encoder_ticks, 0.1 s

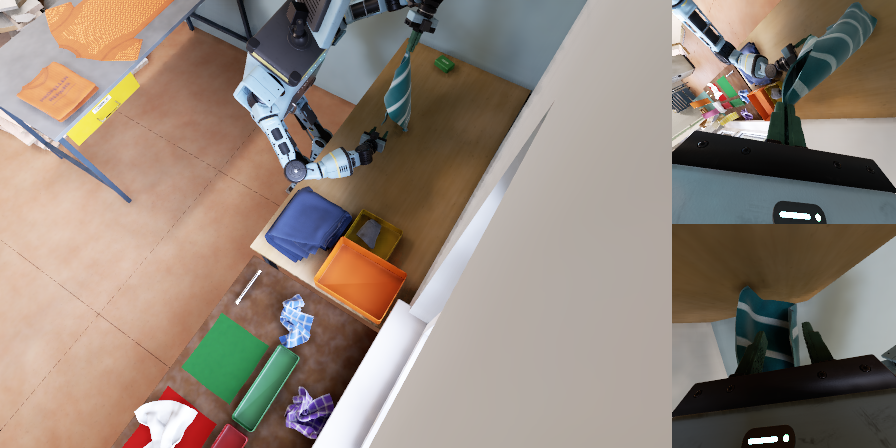R joints 79 32 -72 90 122 -46 -69, 487 19 119, -10 92 -37, -99 -11 1, 49. L joints 138 27 -68 61 124 -106 11, 520 135 538, -5 -56 -83, 66 60 -45, 2. Torso joints 438. Base. Camera 960 -1039 1725, -23 32 -92, 85 53 -3
2950,2414,1234,3077,3434,1520,1268,49,3620,2359,1269,2738,3464,845,2174,2,438,0,0,2048

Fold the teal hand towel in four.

2940,2380,1231,3058,3421,1532,1266,49,3620,2359,1268,2738,3464,846,2176,0,438,0,0,2048
